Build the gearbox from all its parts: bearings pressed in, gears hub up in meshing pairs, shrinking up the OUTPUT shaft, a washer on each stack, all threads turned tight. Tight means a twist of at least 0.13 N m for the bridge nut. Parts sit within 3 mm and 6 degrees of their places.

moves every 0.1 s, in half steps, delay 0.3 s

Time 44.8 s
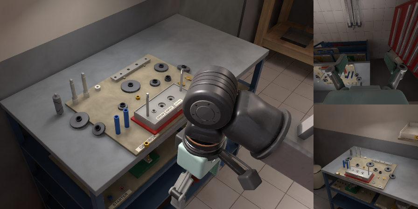C542 R517626330500600500431500427096e538580322

hold
R504500505
R512500516
R530502537
R549502561
R572506590
R593508613502500501500
R607512629
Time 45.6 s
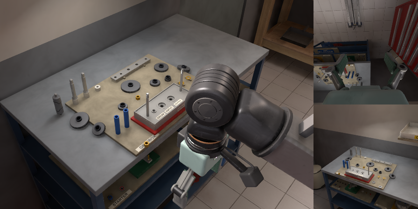C542 R518626332500600500432500427096e540580324

R616514639
R619518641500498500500
R619524641
R619530641
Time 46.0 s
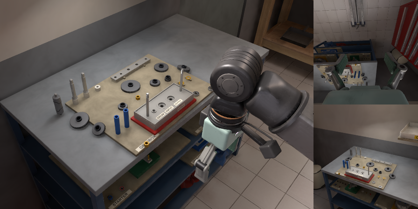C542 R531628348499600500432500427096e552581337

R616536641
R616540641
R616544639
R607544629
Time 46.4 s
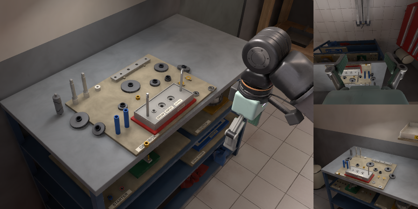C542 R550631371499600499432499427096e568585356

R595542614
R574534591
R552526563
R532516538
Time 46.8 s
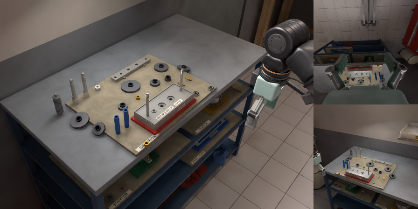C542 R569638393499600499432499427096e583590375

R516508520501500498500
hold
hold
hold
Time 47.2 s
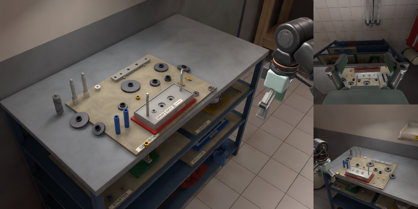C542 R579642405499600500432499427096e592594385

hold
B501500500
B507500500
B517500500
R497502501 B530500500
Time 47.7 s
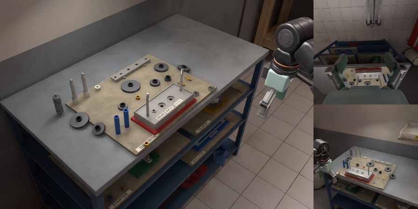C542 R580643406500600500432500427096e592594386

B541500500
B549500499
B556500499
B562500500
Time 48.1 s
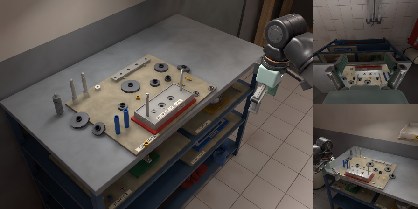C542 R573643412500600500432500427096e587594391

B565500500
B565500499
B563501499
B559501500
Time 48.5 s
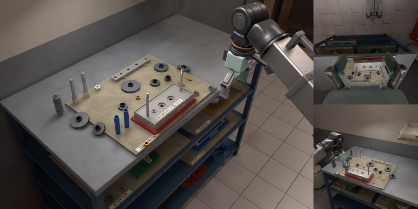C542 R554643430500600500432500427096e570594407

B553500500
B545500500
B536500500
B526500500
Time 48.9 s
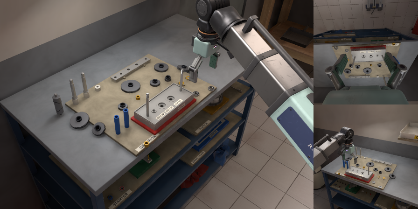C542 R535643448500600500432500427096e549594426

B514500499
hold
hold
hold
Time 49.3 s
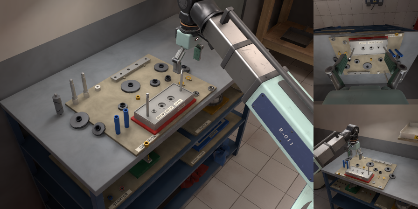C542 R524643458500600500432500427096e537594438

hold
hold
hold
R503506506500496500460
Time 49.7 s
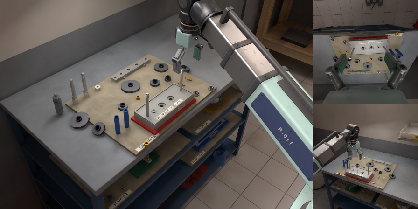C542 R525643458500600500432500427096e537594438

R508516515500490500460
R518532535500474500460
R525546550500456500500
R534562568500432500460
R541574579500410500479
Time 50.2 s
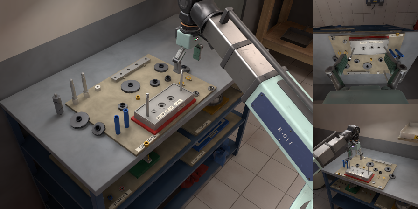C542 R525644460500600500434500425093e537595439

R545578586500396500500
R545582588502390501500
R544586587502388501500
R543594585502392501500
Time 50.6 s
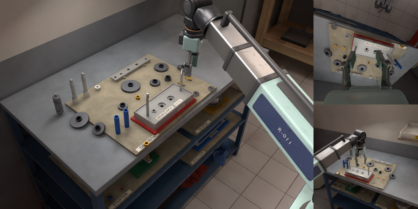C542 R531654471500600499467499406050e541602448

R538604573503412499500
R533612561503438499500
R523612542501464498500
R514602528
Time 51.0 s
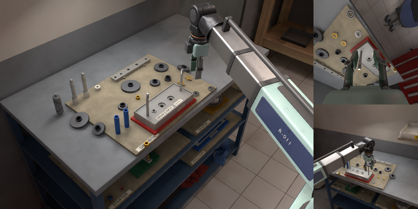C542 R538669485499600499527500404042e547614461

R506580515500494500500
R503554506
R502530501
hold
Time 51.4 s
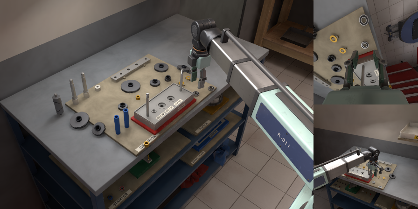C542 R541686491500600499546499411042e550629468

hold
R500502500
hold
hold
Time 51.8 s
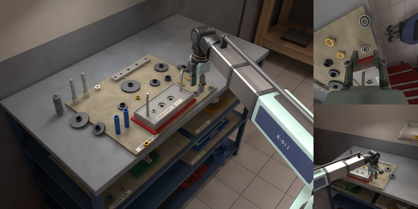C542 R541691492500600500547500411042e550635469

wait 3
R500512500
R500524500
R500536500
R500536500
R500526500
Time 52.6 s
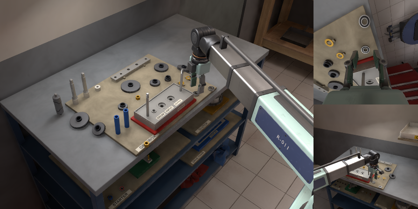C542 R541692492500600500546500411042e550636469

hold
R500506500
hold
R500500500500500500475
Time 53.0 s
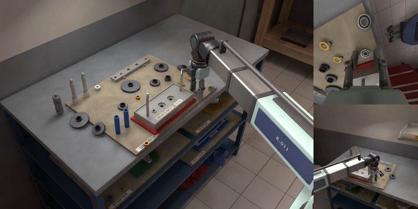C542 R541697492500600500546500411042e550640469

hold
R500500500
hold
hold
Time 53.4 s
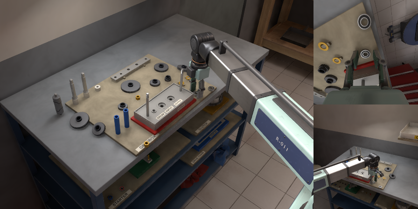C542 R541698492500600500546500411033e550641469

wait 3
R500490500
R500474500
R500448500
R500422500
R500394500
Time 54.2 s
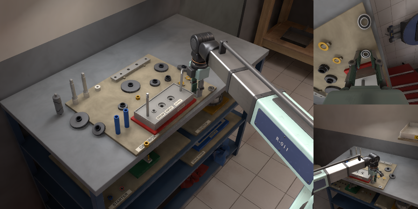C542 R541698492500600500546500411026e550640469

R498374499
R488364493
R476366485500506500500
R458386473500534500500
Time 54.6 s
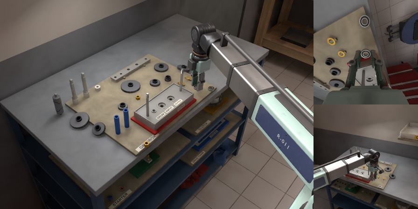C542 R541687492500600500546500411026e550631469

R443412462500568500500
R434440458500596500500
R431460456500612500500
R431476456499618502500
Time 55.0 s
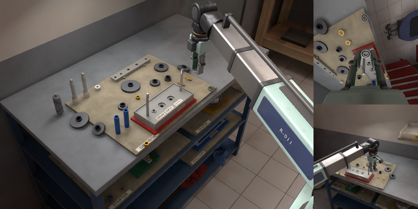C542 R538666490500600500542500409026e548613467

R431492456499618502500
R429514455499610502500
R431540456498596499500
R442576464498566499500
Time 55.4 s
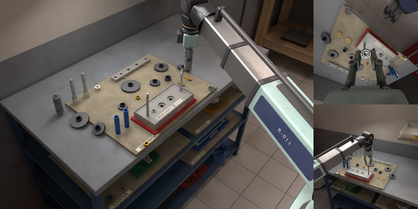C542 R528657483500600500487500401026e538606461

R460604474
R478616486
R490610493
R496586498
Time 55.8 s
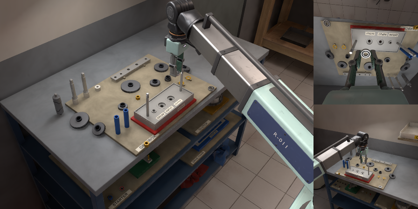C542 R517662476500600500437500422026e529610455

R498560499
R500534500
hold
hold
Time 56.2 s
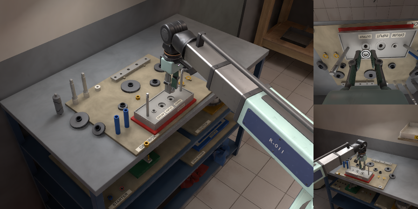C542 R514680474500600499433500426026e527625454

hold
hold
hold
hold
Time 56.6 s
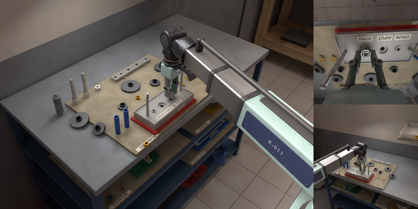C542 R514684474500600500433500426026e527629453

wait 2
R500502500
R500506500
R500512500
R500514500
R500516500
R500516500
R500516500
hold
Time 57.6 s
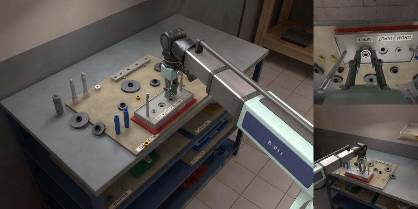C542 R514686474500600500433500426026e527630453

hold
hold
hold
R500500500500500500510
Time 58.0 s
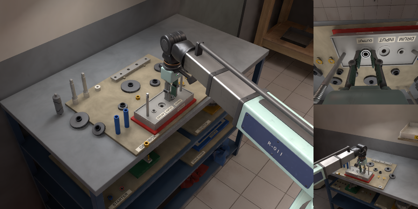C542 R514688474500600500433500426026e527632453

R500500500500500500509
hold
hold
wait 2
R500498500
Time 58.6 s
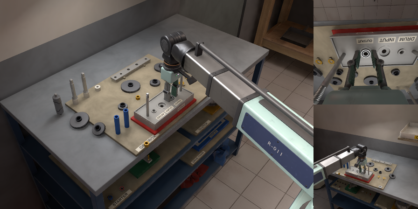C542 R514688474500600500433500426035e527633453

R500494500
R501490498
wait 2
R500498500
R500498500500500500481
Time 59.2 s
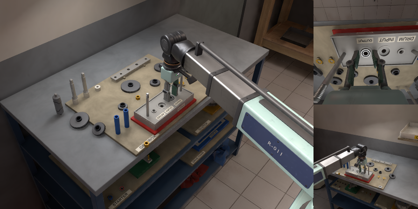C542 R514688474500600500433500426035e527632453

hold
R500500500
hold
hold
hold
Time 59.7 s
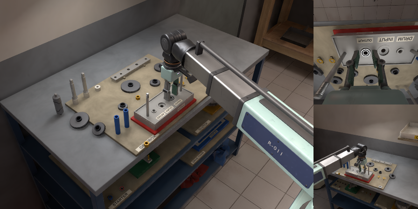C542 R514687474500600500433500426034e527631453

R500502500
R500506500
R500510500
R500514500
R500516500
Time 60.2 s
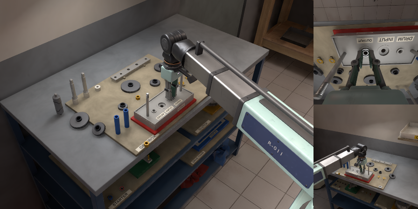C542 R514687474500600500433500426016e527631453

R500520500
R500524500
R500528500
R498530499
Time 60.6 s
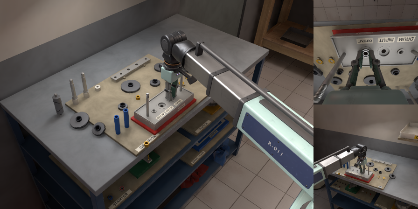C542 R514688474500600500433500426016e527632453

hold
hold
R500518500
R500504500
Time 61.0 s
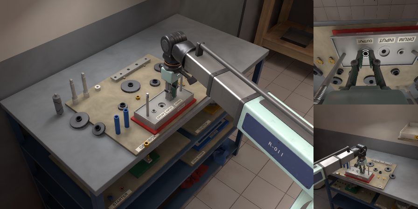C542 R514688474500600500433500426017e527633453

R500474500
R500440500499500502497
R500398500500500500492
R505374503
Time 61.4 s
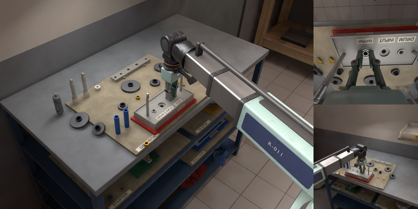C542 R514688474500600500433500426016e527633453

R513372509500500500509
R516408509
R512450507
R505482503
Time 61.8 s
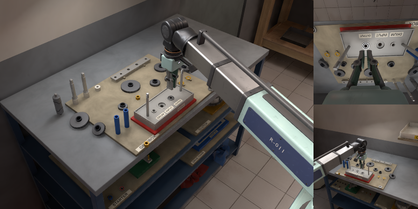C542 R514673474500600500433500426006e527622453

hold
hold
R502488501500500500526
R505476503
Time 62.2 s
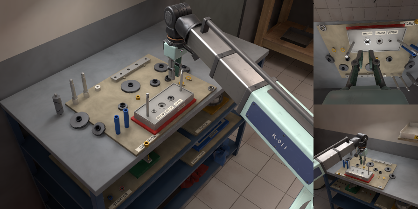C542 R516664475500600500433500426016e529612454

R526464514
R554464531
R584480550
R607502563
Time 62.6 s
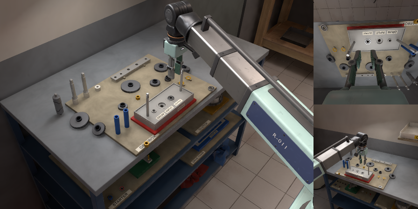C542 R517662476500600500433500426038e529610455

R621520570
R626532573
R623546571
R614564566
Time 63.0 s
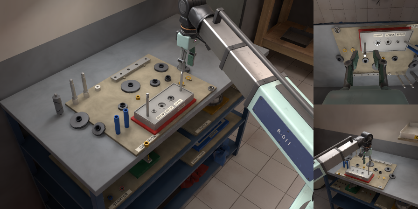C542 R530659484499600500433499426042e539607460

R599588556
R580610546
R555618532
R535614519
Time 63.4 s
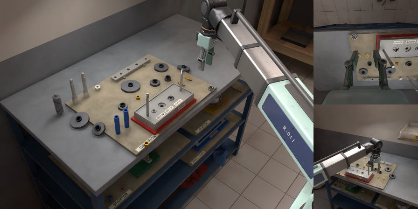C542 R549667495499600500433499426042e555613471

R518592510
R508566502
R502538501
hold
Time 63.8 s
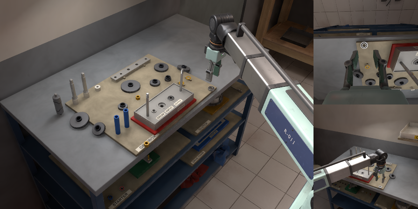C542 R558685500499600499433499426042e564628476

hold
hold
hold
hold
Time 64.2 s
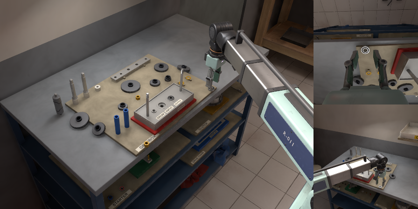C542 R559691500500600500433500426042e565635476

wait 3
R499512502
R499524502
R499536502
R499536502
R499526502
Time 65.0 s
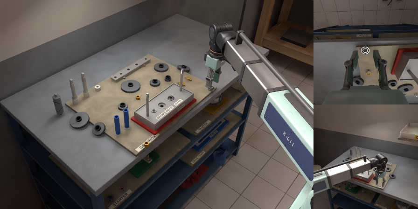C542 R559692500500600500433500426042e565636476

hold
R500506500
hold
R500500500500500500475
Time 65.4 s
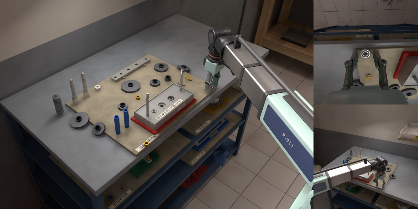C542 R559697501500600500433500426042e565640477

R500500500
hold
hold
hold
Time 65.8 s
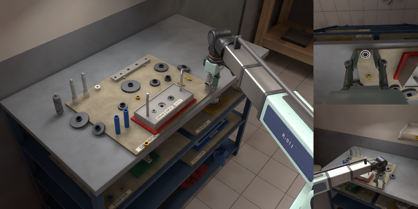C542 R558698501500600500433500426038e565641477

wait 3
R500488500
R500474500
R498444499
R494418494
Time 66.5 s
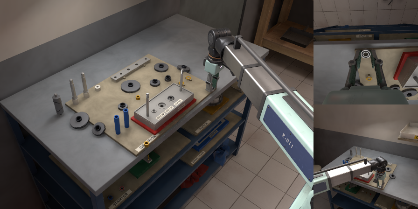C542 R558698501500600500433500426026e565641477

R483392489
R470378479
R452376467
R435384456
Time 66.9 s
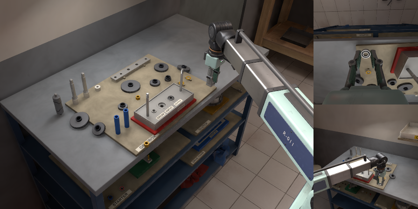C542 R558689500500600500433500426026e565635476

R415400443
R402418433
R392440426
R385458422
